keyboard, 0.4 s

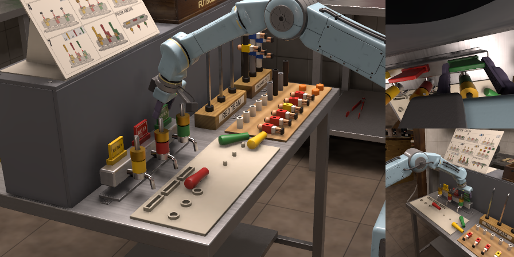R -119 620 1570, -36 91 19, 45 -1 89, 55. Base. Camera 741, -2 39 92, 100 4 0

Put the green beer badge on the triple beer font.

> f1 z15
